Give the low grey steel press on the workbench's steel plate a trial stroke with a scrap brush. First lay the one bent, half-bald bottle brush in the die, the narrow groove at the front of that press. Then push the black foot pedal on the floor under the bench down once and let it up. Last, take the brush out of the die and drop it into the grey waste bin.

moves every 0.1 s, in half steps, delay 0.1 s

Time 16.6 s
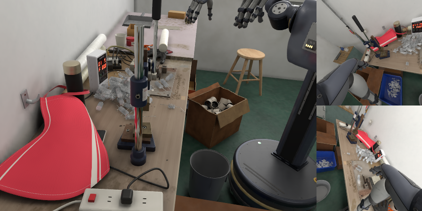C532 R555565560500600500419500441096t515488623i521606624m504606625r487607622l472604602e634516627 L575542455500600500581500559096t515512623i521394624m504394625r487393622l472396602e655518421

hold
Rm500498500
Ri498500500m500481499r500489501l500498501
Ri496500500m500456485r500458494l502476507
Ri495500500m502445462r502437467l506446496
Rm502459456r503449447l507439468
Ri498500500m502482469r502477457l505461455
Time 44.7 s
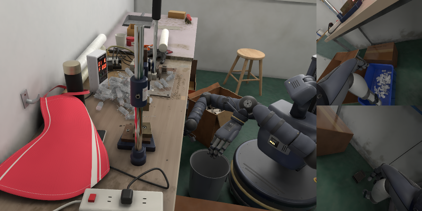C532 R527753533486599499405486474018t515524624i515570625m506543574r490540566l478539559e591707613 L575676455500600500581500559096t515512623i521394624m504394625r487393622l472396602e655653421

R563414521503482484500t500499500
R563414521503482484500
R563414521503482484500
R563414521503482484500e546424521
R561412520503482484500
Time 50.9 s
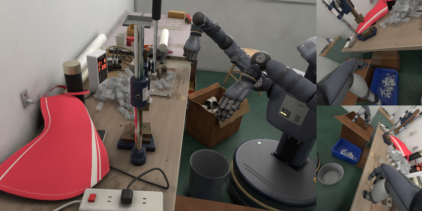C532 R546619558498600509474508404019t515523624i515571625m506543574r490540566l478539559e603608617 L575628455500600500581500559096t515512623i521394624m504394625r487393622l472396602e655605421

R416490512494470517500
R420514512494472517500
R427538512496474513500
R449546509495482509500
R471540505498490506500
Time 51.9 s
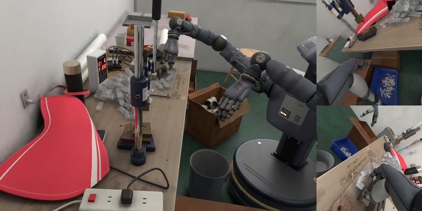C532 R521627561482598500502500400019t515523624i515571625m506543574r490540566l478539559e594609609 L575628455500600500581500559096t515512623i521394624m504394625r487393622l472396602e655605421

R500520500
R502536501
R502542501
R500538500
R500522500
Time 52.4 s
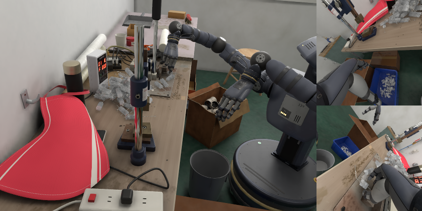C532 R521634561482598500502500400019t515523624i515571625m506543574r490540566l478539559e594613612 L575628455500600500581500559096t515512623i521394624m504394625r487393622l472396602e655605421

hold
hold
Rt500504500i500497500
Rt500505500i500496500
hold
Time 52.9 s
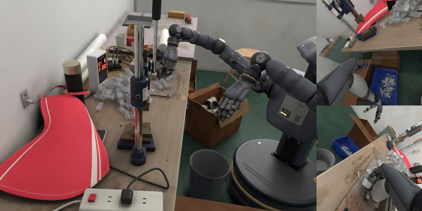C532 R521637561482598500502500400017t515525624i515570625m506543574r490540566l478539559e594615613 L575628455500600500581500559096t515512623i521394624m504394625r487393622l472396602e655605421

Rt500504500i500496500
Rt500504500i500496500
Ri500496500
Rt500504500i500496500
Rt500504500i500496500
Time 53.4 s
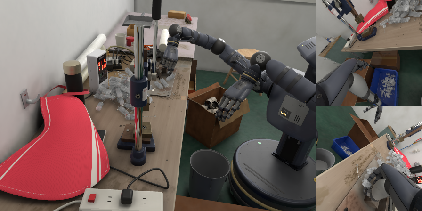C532 R521637561482598500502500400008t515531624i516564625m506543574r490540566l478539559e594615613 L575628455500600500581500559096t515512623i521394624m504394625r487393622l472396602e655605421

Rt500499500i500499500
Rt500503499i500496499r500500499
Rt501508497i501492497m500500497r500500497l501500498
Rt501512497i501490497
Rm500500497r500500497l501501497
Ri502490497m500500497r500500497
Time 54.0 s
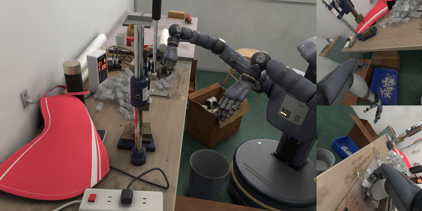C532 R521637561482598500502500400006t515532624i515562625m507543572r490540564l479539558e594615613 L575628455500600500581500559096t515512623i521394624m504394625r487393622l472396602e655605421

Rm500500497l501500498
Rm500500497r500500497l500500498
Rm500500497l500500498
R500494500
R500472500m500500497r500501497l500501498
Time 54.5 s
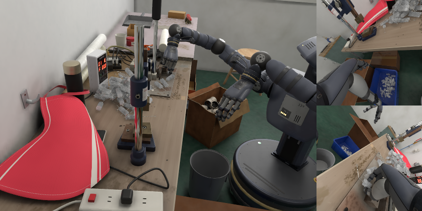C532 R521637561482598500502500400006t515533624i516562625m507544568r490540560l479540554e594615613 L575628455500600500581500559096t515512623i521394624m504394625r487393622l472396602e655605421

R507450498
R534442492503498499500m500500497l500501498
R564446485503496497500
R587468480503496497500m500501498r500501499l500501499e530506531
R600492476504496495500
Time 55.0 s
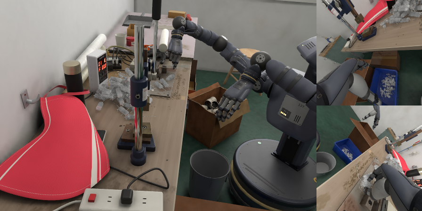C532 R531624559483599501504502400006t515533624i516562625m507544563r490541557l478541552e598611615 L575628455500600500581500559096t515512623i521394624m504394625r487393622l472396602e655605421

R604506473504494495500
R602514472506494494500m500501500r499501499
R596530470506494494500
R588550470504494493500
R571570471505494491500
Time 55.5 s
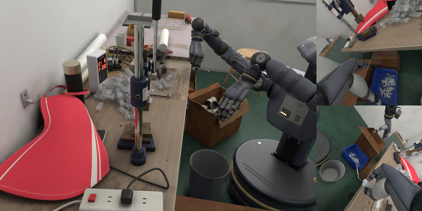C532 R556627552486599505509506401006t515533624i516562625m507545563r490542556l478542551e601622621 L575628455500600500581500559096t515512623i521394624m504394625r487393622l472396602e655605421

R554586471505494491500
R537596470504494493500
R526600473504494493500
R521602473506494494500e484600472
R519602475506494496500e503582484
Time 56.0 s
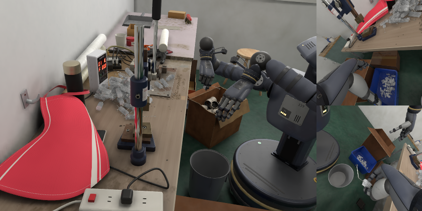C532 R571654544493599509515510402007t515533624i516562625m507545563r489542556l478542551e592657616 L575628455500600500581500559096t515512623i521394624m504394625r487393622l472396602e655605421

R519602475504494495500e519558500
R519602475504494495500e522548503
R521602475506494496500
R519602473504494495500
R519602475504494495500
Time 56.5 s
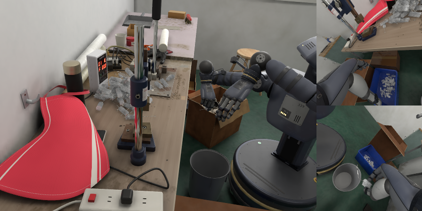C532 R576680537496599513521514403007t515533624i516562625m507545563r489542556l478542551e596669615 L575628455500600500581500559096t515512623i521394624m504394625r487393622l472396602e655605421

R519602475504494495500
R519602473504494495500
R519602473506494496500
R519602475506494496500
R519600475504494495500
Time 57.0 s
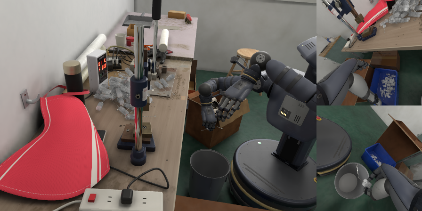C532 R582711530501598519528518406007t515533624i516562625m507545563r489542556l478542551e601682612 L575628455500600500581500559096t515512623i521394624m504394625r487393622l472396602e655605421

R519602475504496495500e521552475
R519602475503496497500e522552471
R519598475503494497500e520548471
R518592476503494497500e518544470
R514574482503496497500
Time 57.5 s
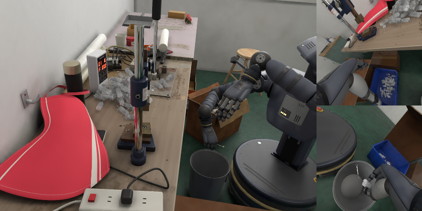C532 R586737523505597523533520408007t515533624i516562625m507545563r489542556l478542551e605693605 L575628455500600500581500559096t515512623i521394624m504394625r487393622l472396602e655605421

R511552487
R504526493500498500500
hold
R500498500500500500500
hold
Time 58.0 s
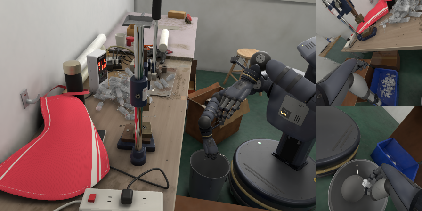C532 R589749520506597524536521409007t515533624i516562625m507545563r489542556l478542551e607699601 L575628455500600500581500559096t515512623i521394624m504394625r487393622l472396602e655605421

Rt501508498i500492498
Rt500503499i500497499
Rt500499500i500501500
Rt500498500i501502500
Rt500497500i500503500
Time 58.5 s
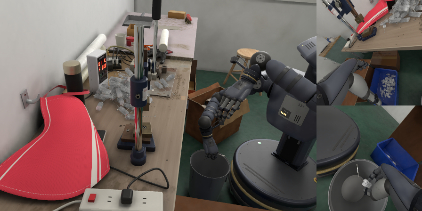C532 R589749520506597524536521409009t515531624i515564625m507545563r489542556l478542551e607699601 L575628455500600500581500559096t515512623i521394624m504394625r487393622l472396602e655605421

Rt500496500i500504500
Rt500488500i500510500m500499505r500500503l501498503
Ri500509500m500498507r500499504l500499503
Rm500498507r501498507l501498505
Ri499502500m499500506r500500504l500499502
